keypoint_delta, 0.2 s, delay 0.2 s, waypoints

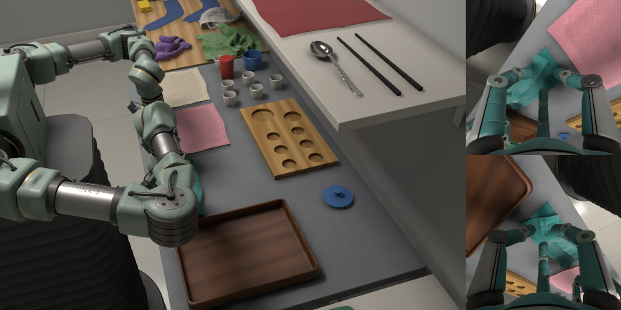R -201 814 812, 4 100 2, -57 0 82, 31, tips 0 -23 146, 20 12 146, -20 12 146. L -252 813 1001, 3 100 -4, 3 4 100, 40, tips 0 28 147, 25 -14 147, -24 -14 147. Base. Camera 899, -4 65 76, 100 6 0

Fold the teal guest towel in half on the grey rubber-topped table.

R505517498483501515501498495t500502500i498499500m502499500 L506518532492506453477478449t500500500i500500500m500499500 B500500500
